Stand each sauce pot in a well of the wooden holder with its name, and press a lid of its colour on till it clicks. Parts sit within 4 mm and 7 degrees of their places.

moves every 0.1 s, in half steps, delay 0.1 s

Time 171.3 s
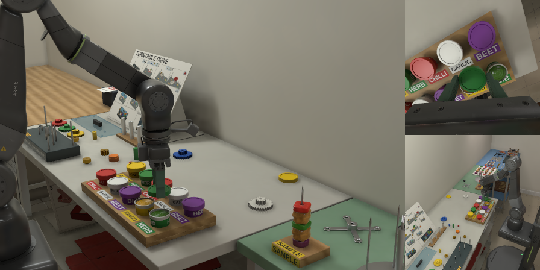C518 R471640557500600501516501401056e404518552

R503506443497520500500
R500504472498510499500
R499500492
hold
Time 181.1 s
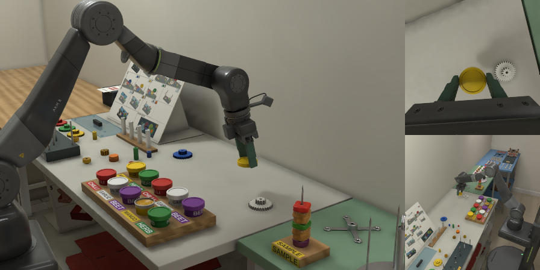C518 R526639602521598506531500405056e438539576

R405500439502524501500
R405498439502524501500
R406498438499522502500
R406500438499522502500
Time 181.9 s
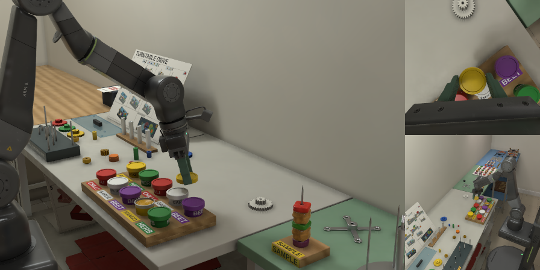C518 R486639576521598500497500400056e409520561

R409500440500522500500
R412500443500522500500
R429502454500518500500
R449506468499512502500
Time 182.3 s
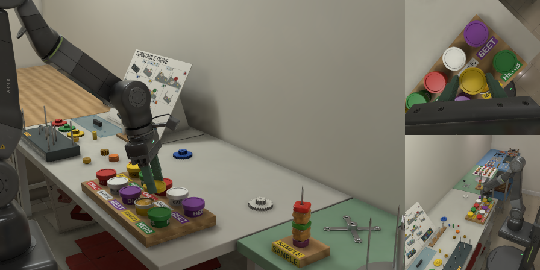C518 R467639563521598496481500402056e394516553

R473504483499506502500
R491502495
hold
hold
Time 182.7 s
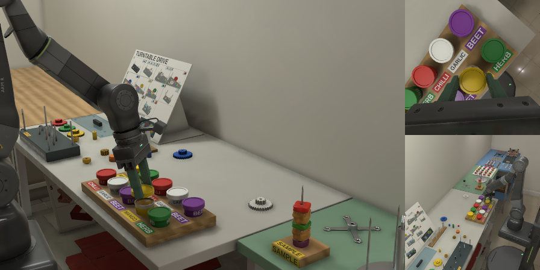C518 R462640560521598495477500403056e389515550

hold
hold
hold
R502500501
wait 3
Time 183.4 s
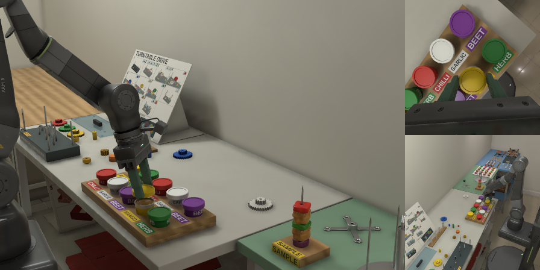C518 R462640561521598495477500403056e390515551

R500514497
R500528497
R501530498
R500522500
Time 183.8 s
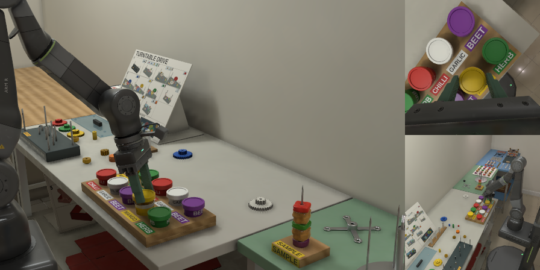C518 R463644560520598495477500403056e393515552

R498516499
R498512499
R500514500
R500518500
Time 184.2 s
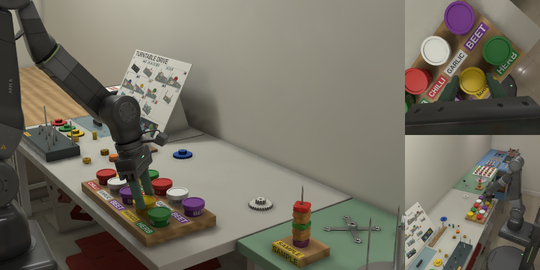C518 R463647560521598495478500403056e397516554

R501524498
R503526500
R501524498
R501522498
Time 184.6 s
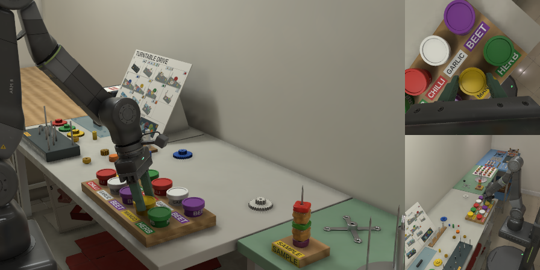C518 R463648560521598495478500402055e398516555

R501516498
R498510499
hold
hold
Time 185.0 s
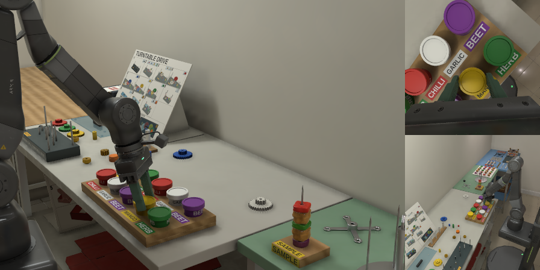C518 R463648560521598495478500403055e398516554

R498508499500500503536
hold
hold
hold
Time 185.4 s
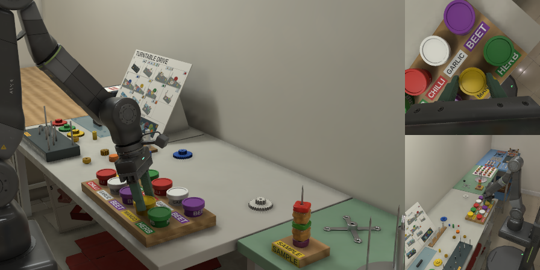C518 R463648560521598495478500403058e398516554

hold
R500500500
R500496500
R500480500
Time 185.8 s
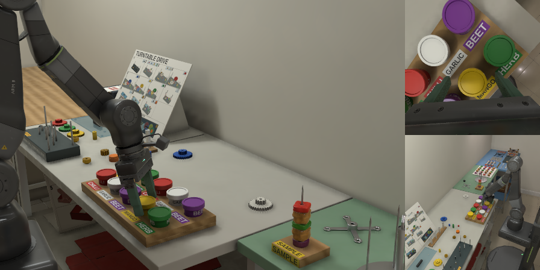C518 R463650560520598495478500403091e399517555

R498460499
R498436499
R499418502
R497416503500492503500
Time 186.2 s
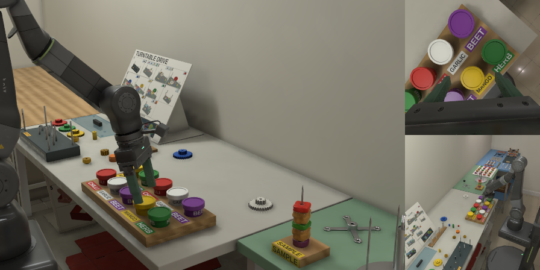C518 R463639560520598495478500403091e391515551

R497422503501484506500
R499430504502476510500
R498434506501470514500
R498436509500470513500
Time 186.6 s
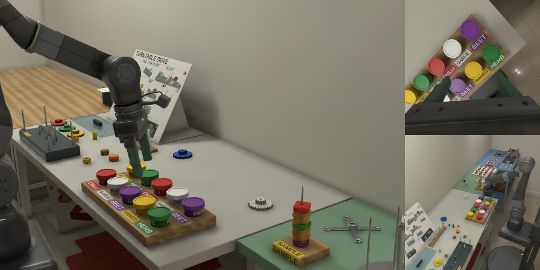C518 R462623561516599499491500400091e379514545

R498436512500470513500
R497440519498470514500
R500450526498470514500
R500474534498474512500
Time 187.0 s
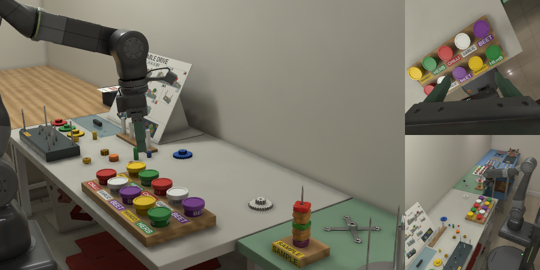C518 R462609564506600501514500401091e376514544

R501496537498478509500
R500506526
R500504510499496502500
hold
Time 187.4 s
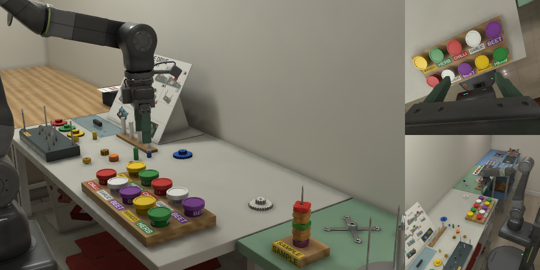C518 R462608570500600500527500404091e380514546

hold
hold
hold
hold
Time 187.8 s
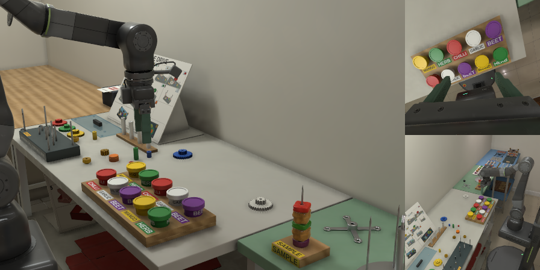C518 R462608570500600500527499404091e380514546

hold
hold
hold
hold
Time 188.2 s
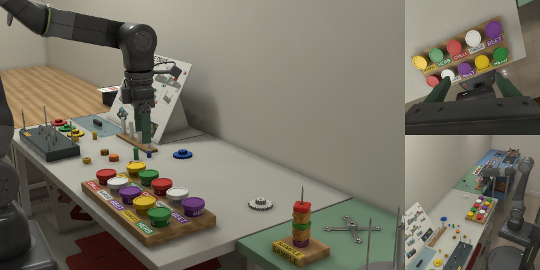C518 R462608570500600500527499404091e380514546

done
